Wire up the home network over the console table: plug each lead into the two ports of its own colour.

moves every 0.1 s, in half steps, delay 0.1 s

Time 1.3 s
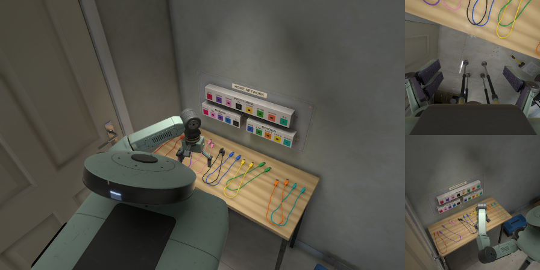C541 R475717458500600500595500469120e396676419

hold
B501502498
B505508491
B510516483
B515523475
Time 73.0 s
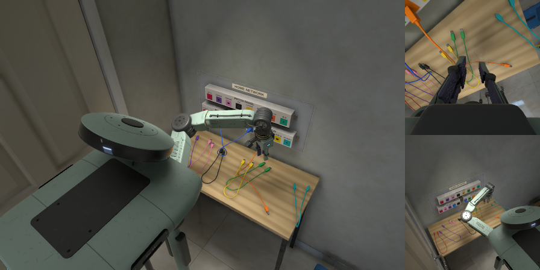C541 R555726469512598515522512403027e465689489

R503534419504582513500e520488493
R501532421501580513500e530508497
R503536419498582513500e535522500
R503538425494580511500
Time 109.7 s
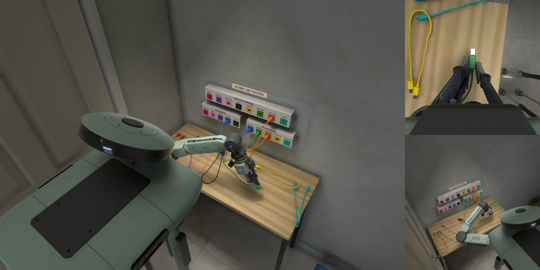C541 R537752453545585473459493409012e427734486

R414446524460454485500e376556431
R424432541457456485500e400544431
R438412545454458485500e425528444
R453398537453460486500e448510460
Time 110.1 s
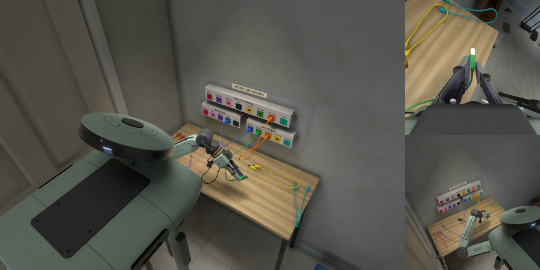C541 R520737460564569467488467407012e405743472

R463382531450462486500e462492475
R470376527448466484500e473488484
R477380529446470484500e481486490
R484386536441472486500e488488495
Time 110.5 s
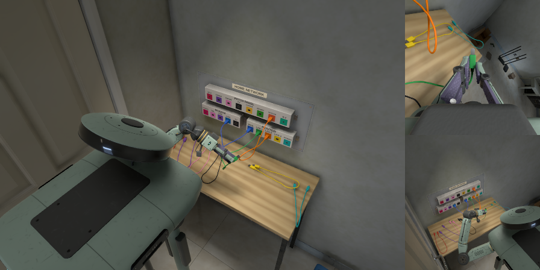C541 R513712465579549464506434425012e398740468

R504410550441476485500e500496503
R526434568440478484500
R551462586438480485500
R567482599440484487500e549522528
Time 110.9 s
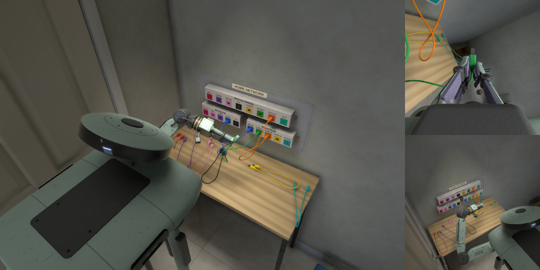C541 R518697479589523461507408461012e402741471

R571496600444488488500e556520530
R570504599451490490500e561520529
R563510588464494492500e559514527
R557514578476496494500e555506526
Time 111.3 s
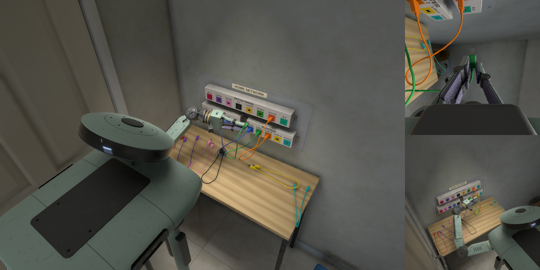C541 R532697499592503461502400496012e415744477

R551520569e551500524
R547524565e548494524
R541522557500498500500e543490521
R534518547
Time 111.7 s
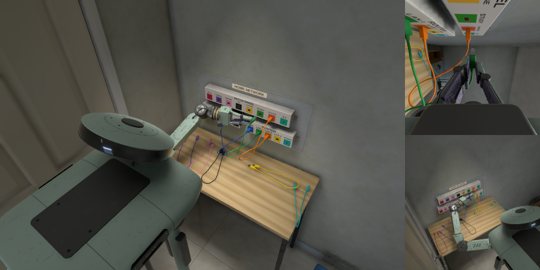C541 R542701512592500462501400501012e426743483

R525512534
R516508521
R507504510
hold
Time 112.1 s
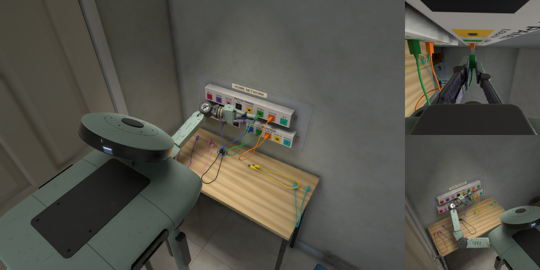C541 R546703517593500462501400501012e430742484

hold
hold
R505500506499500501500
R512500513
R513500515
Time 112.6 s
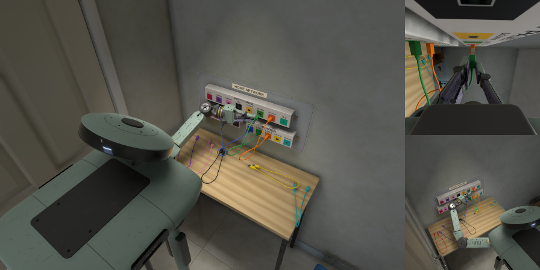C541 R547703518593501462501400502012e432741485

R511500515
hold
hold
hold
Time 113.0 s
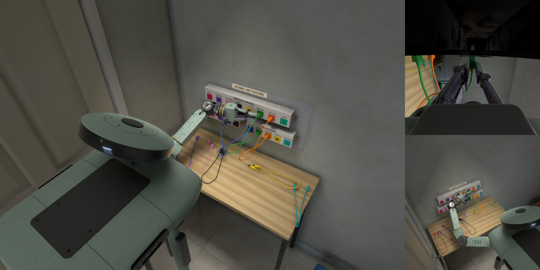C541 R548703521593501462502400502012e433741486

R505500506
R508500512
R509502513500498500500
R508504515500496500500
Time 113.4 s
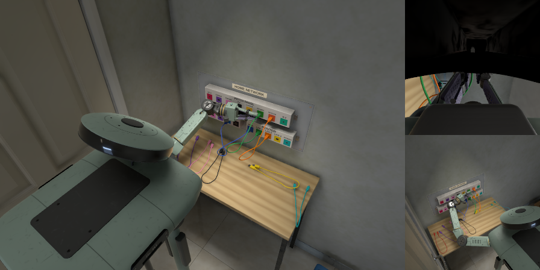C541 R549703522593501462502400502012e435740486

R506504516499494499500
R506506516
R508506517499494501500
hold
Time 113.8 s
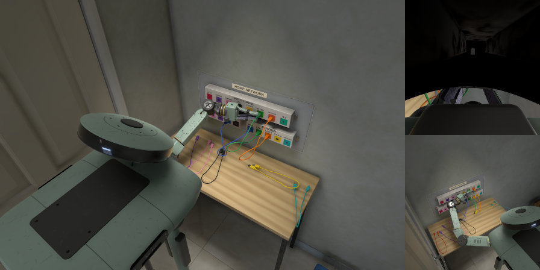C541 R549703522593500463501400502012e435740486

hold
R502502509500496500500e493494501
R500500500500498500515
R499500499500500500500
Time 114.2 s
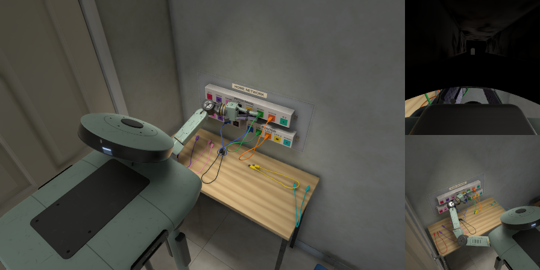C541 R549703522593500463501400502013e435740487

hold
hold
hold
hold
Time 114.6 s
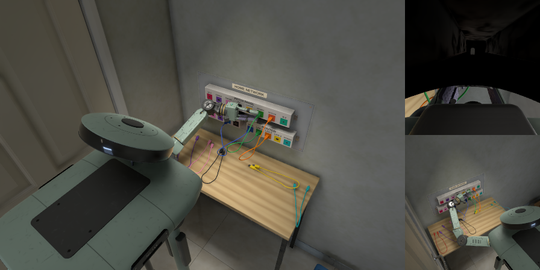C541 R549703522593500463501400502027e434740486

hold
R493500498
R483500499
R468498497
R456498493500500503500
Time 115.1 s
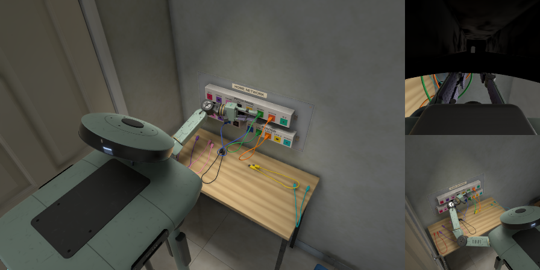C541 R547703522593500463501400502027e432741485

R451492485502500509500
R456482472508500517500e453464496
R466466456513500529500e449424503
R479458444515500540473
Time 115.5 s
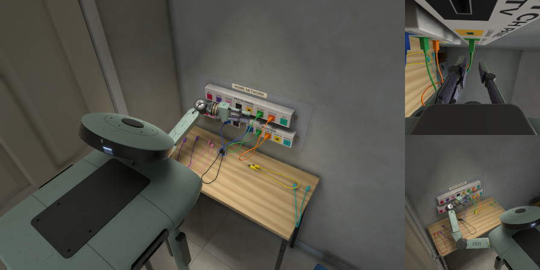C541 R537700518593510463511401498027e422733484

R499456433516500550500
R521460427511496554500
R549474426504490555500e522348504
R572486425497484556500e551344500
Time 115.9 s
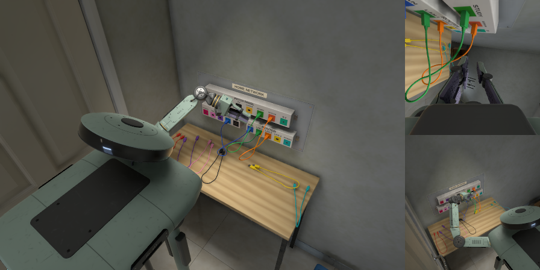C541 R539691503582547468546412490010e420703486

R590494424493478555500e577352493
R596500427493472552500e606388496
R590506433497468551500e628422498
R577514445504468550500e633448496
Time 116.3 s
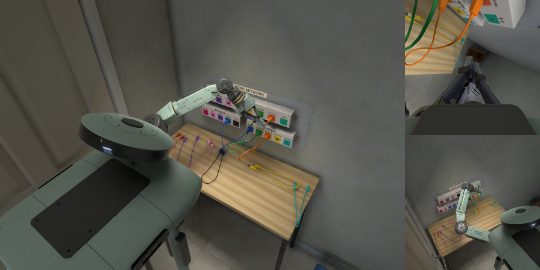C541 R558691487561576478578438505000e442678485

R550524463513472547500e619468492
R531532478522474545500e608482489
R513542491527476543500e591492488
R501552499526476538500e567492485
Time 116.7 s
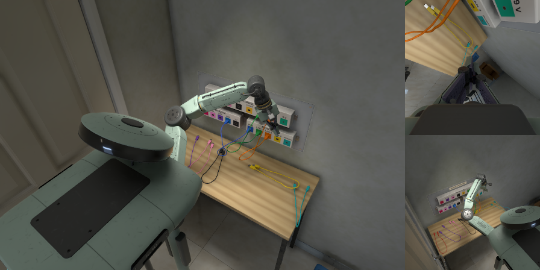C541 R567695480537593495592464516000e461674483

R499570501520474528500e547510495
R500588500512470519500e534532507
R501610501502466511500
R501622499494462508500
